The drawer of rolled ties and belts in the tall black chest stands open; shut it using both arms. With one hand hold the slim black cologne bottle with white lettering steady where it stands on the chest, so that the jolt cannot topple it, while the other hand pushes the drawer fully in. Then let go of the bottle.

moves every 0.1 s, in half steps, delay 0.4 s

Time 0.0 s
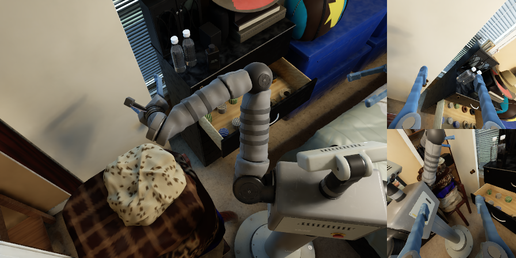C559 R616708400409540487495521598124e693758381 L429695410466536587576456548124e525670393

hold
R496500504500502500500 L505504507498500500500
R487500511500504500500 L514510517496500502500
R474502520500508500500 L531518535494502501500
R461502530500510502460 L545528551490502503460
R446504541502514502460 L562542564486504503460
R433506552502516502460 L577554578483504504460
R424508557502520502460e455508530 L588566583482504504460
R420508560502520502460e451510531 L596574582481504506460
R420508560504522502460e451510529 L599582576481504506460e591652551
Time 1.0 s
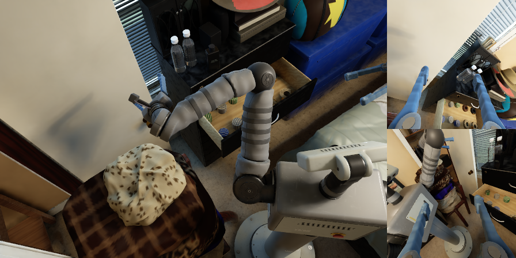C559 R611708404409540491499521598084e690758383 L435699417466540585577460550084e533677398

R420510562504522502500e451510527 L602586570482504504472e575682554
R420510562506522503500 L600590566482504504500e557706550
R420512562506520503500 L601594560482504504500e545716533
R420512560506520503500 L603596554483506504500e533720513
R422512561506520505500 L604600550484506502500e520722496
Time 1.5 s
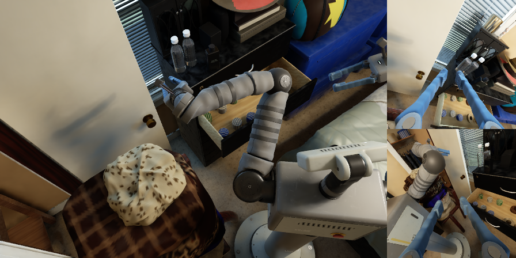C559 R595710416408539504513519597040e681760389 L454713433466549580579470553000e552704409

R422514561506520505500 L604602546486506503500e510716477
R422516561506518505500 L603604540486504503500e508702457
R422516561506518503500 L603604534486504503500e496694443
R422516563506518503500 L604604530486504503500e474688435
R422516563508518503500 L604606528486504503500e461676426
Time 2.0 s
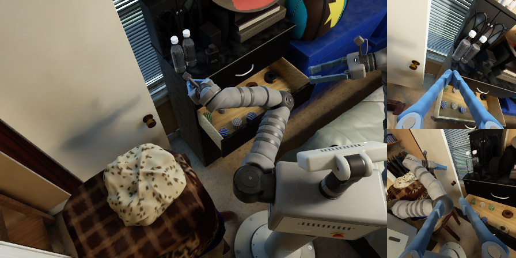C559 R580712427409537517524516596041e671761394 L473731443465557575581478554000e559749412

R422518563508518505500 L602608524488504503500e460658418
R422518561508518505500 L602610522488504501500e462638412
R422520561508516505500 L603610518490504501500e458620412
R424520561510516505500 L603610514488504501500e460604412
R424522563510516505500 L604610510490504501500e458590416
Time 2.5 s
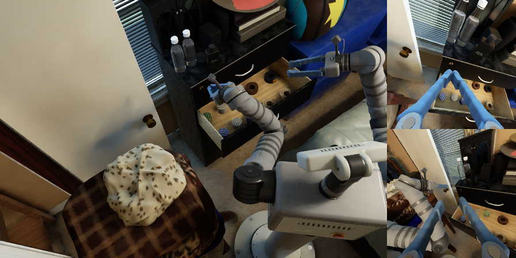C559 R563715441411534530536513592041e660763397 L495754450464563569582487555000e554788399

R424522563510516505500 L602610508490504501500e457576421
R424522561510516505500 L602610506490502501500e459566426
R424522561510516505500 L600610504490502501500e462554432
R426522563510514505500 L602610502492502501500e470544437
R426524563510514505500e452500501 L601610498492502501500e471538443
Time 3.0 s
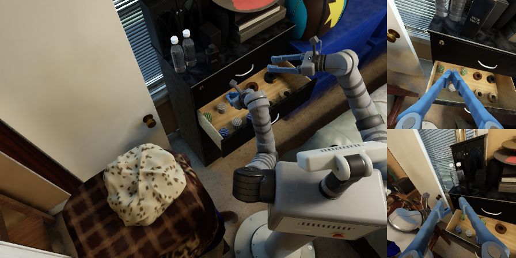C559 R549719453413530540545509589041e647766399 L514774453464567565583492555000e546810381

R426524563511514507500e465488505 L601610496494502501500e470532453
R427526563511514507500e475480506 L601610492494502501500e476526459
R427526563511514507500e473476507 L601610490494500501500e481520464
R428526563511512507500e467474507 L602610488e489514471
R429526563511512507500e463472506 L602610488494500499500
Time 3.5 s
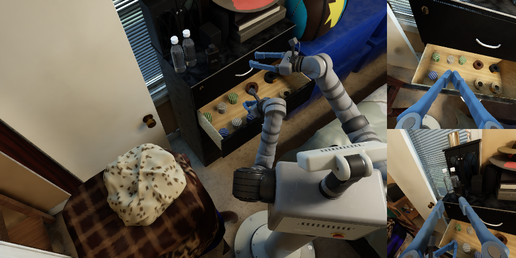C559 R533724465417524550553506585041e635767399 L534796453463571561584496555000e539819368

R432524558511510507500e459472504 L596602487
R441524552509510507500e462474502 L586590486
R454518544510508505500e462482500 L569572489498502500500
R464514535506506505500e466490499 L551554489
R478508522504504502500 L535536493
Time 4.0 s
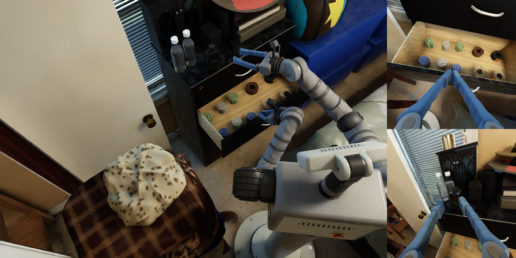C559 R518729478421516559560502580041e628761401 L555818451462572558583500555000e536822363

R489504513
L508508499
hold
hold
hold
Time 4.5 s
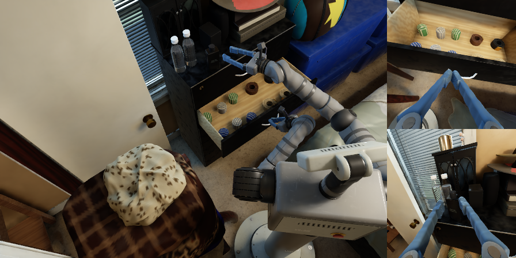C559 R510732486423511563563500577041e622759401 L567831449462573557584501555000e536822363

R497502510491502511482e492502499 L498502502
R492504521482506522500e484498498 L498506504
R487506535473508532500e476490498 L495510508
R482508542470508535500e470480499 L495514510
R479508548468508535500e460476496 L493518513
R477512552466508535500e452472495 L490522517
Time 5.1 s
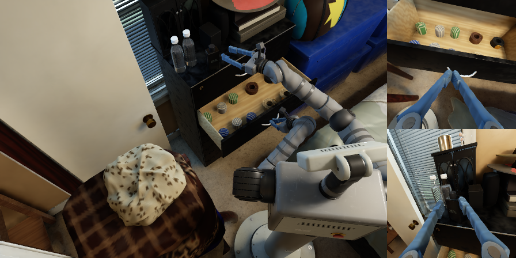C559 R509732487423510563564503577041e621759400 L568831449462573557584500554000e535822364

R479510554466508537500e446470493 L488524519
R481510552466510537500e443470490 L488526517
R481512546468510537500e447466489 L490524517
R480512536468508535500e460454494 L490522515
R484514525473508530500e476450498 L493516513
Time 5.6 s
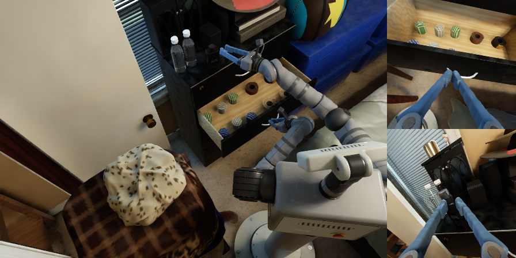C559 R505734497425506566563538568023e613754400 L566835452462573557584500555000e532822366

R490514517480506522500e488456501 L493514511
R495516508e494476499 L493510509
R496518502e498494500 L495508508
R496516500
hold
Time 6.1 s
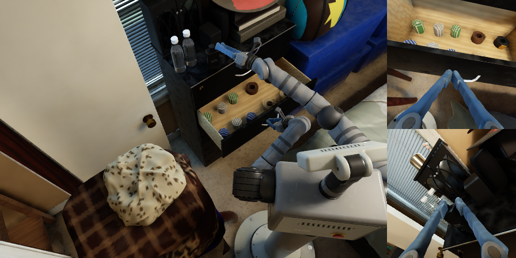C559 R502737503428503569555563555023e606745399 L564839455462573557584500555000e529821367

hold
R498506500498500500490
hold
hold
hold
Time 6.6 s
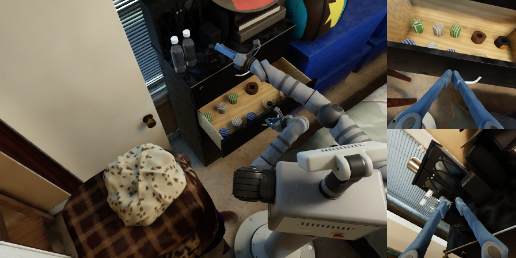C559 R501739504428502570553567553023e606745399 L564840456462573557584500554000e528821368

hold
hold
hold
hold
R500510502500502498496
hold
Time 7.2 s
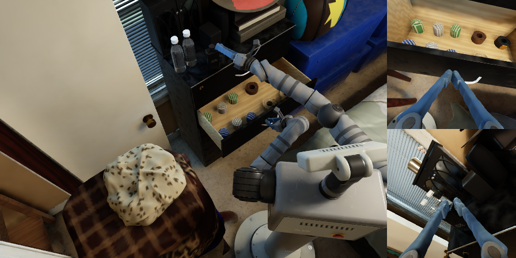C559 R501738504428502569552567552013e605745399 L564840456462573557584500554000e528821368

hold
R500512502498500498500
hold
hold
hold
hold
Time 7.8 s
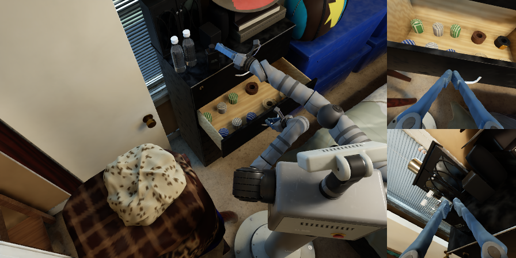C559 R501738504428501570552567552011e605745398 L564840456462573557584500554000e528821368

L493500511
L484500523502498502500
L474500540504498502500
L465500553506498505500
L455498572510498505500
L436498598513498507500e467480545
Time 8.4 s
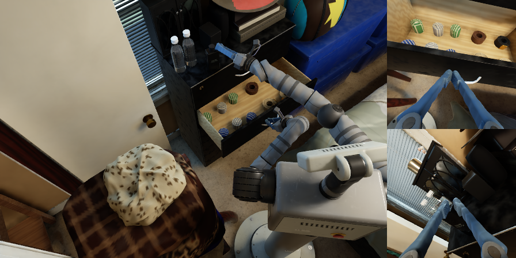C559 R501738504428502570552567552011e605745399 L563840456462573557584500554000e528821368

L427496611513498509500e465476551
L427496611513498509500e469474551
L427494609513496509500e475474548
L425494609515496510500e477472546
L425492609515496510500
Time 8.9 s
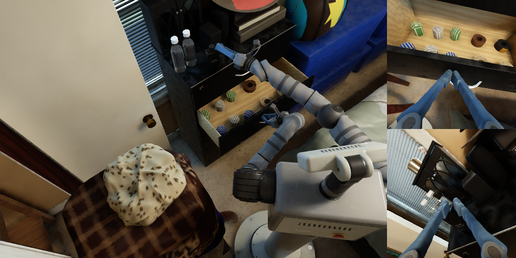C559 R501738504428502570552567552011e605745398 L557841467460569560583500555000e524819374

L425492609515496510500
L425492609513496509500
L427490607513496509500
L430490602513496507500
L437490592513496507500
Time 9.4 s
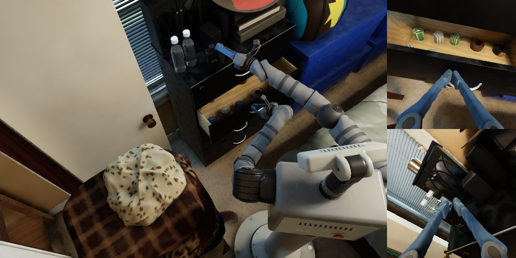C559 R501738504428502570552567552011e605745398 L545841486455562565582501557000e520814383

L444490581511498507500
L451490570509498507500e494468538
L460490556
L467490545506498503500
L475490534
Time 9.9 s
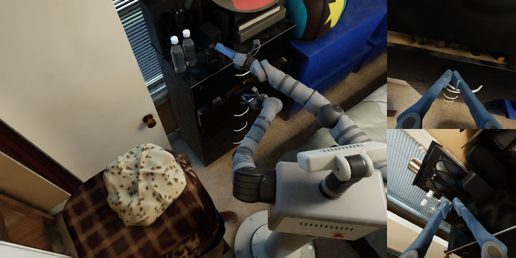C559 R501738504428502570552567552011e605745398 L533841504450554568581501558000e520808390

hold
hold
hold
R500510502500500498504
hold
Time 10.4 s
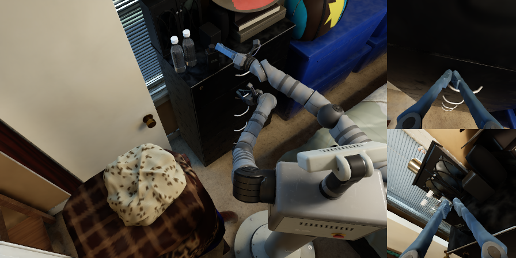C559 R501738504428502570552567552011e605745398 L528841512449551569581501559000e520805394

hold
hold
L487490513
R500498502 L494488503
R504488500 L503486488500500500500
R513482495500500496500 L517482468496500498500
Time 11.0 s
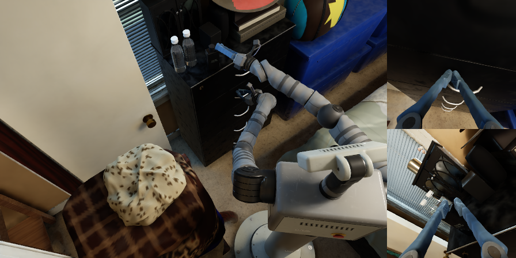C559 R501738504428502570553567552015e605745399 L528841512449551569581501559000e520805394

R524476484503498492500 L534484445491500493540
R538476466508496483500 L547486428489500491540
R549478451513494471540e604488526 L548484424489498491540e501522474
R561480436516492461540 L548486422489498493540
R567480428518492458540 L548484424489498493540
R569484428518490456540 L545488432489500493540
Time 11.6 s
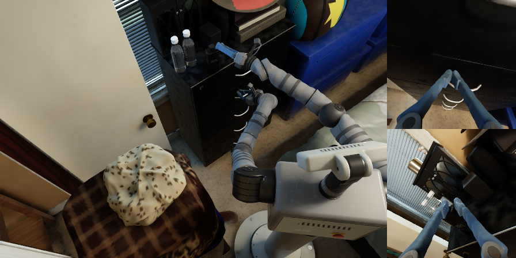C559 R503736503428503569554565553015e611745400 L531838507450554568581500559000e519808391

R565486430518490456540 L540488440491500493540
R556490441516490459540 L531492453492500495540
R543492454513492465540e565428494 L524494464494498497540
R527496472508494477540e539448494 L514496479496498498534
R514498485503496488540e518468496
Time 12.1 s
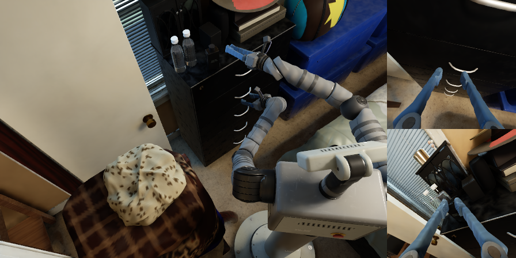C559 R517731489427515567566540563052e635737404 L541835491454562564581500559066e520812385

R505500494500498496540
R500500498500500498540
R500500500500500500529
hold
hold
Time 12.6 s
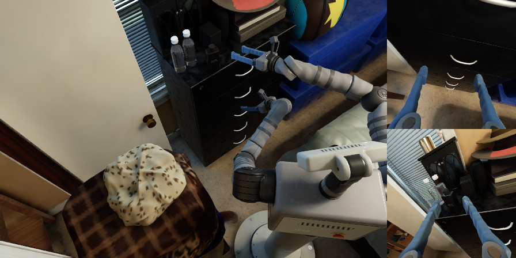C559 R522730483428522566569526568084e643728403 L544834486455564562581500559124e521813384

hold
hold
hold
hold
hold
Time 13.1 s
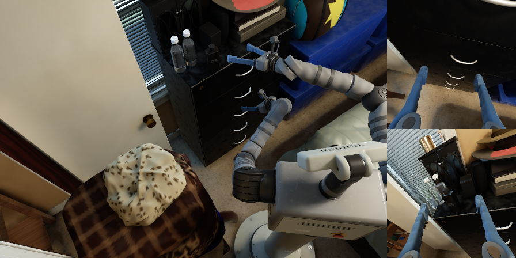C559 R522730483428522565569525568124e643728403 L544834486455564562581500559124e521813384

hold
hold
hold
hold
hold
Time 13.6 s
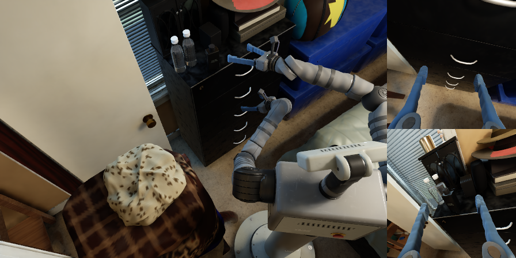C559 R522730483428522565569526568124e643728403 L544834486455564562581500559124e521813384

hold
hold
hold
hold
hold
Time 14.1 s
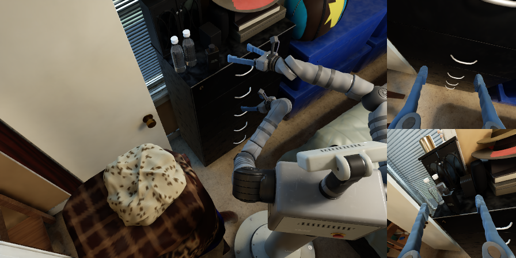C559 R522730483428522565569526568124e643728403 L544834486455564562581500559124e521813384

done
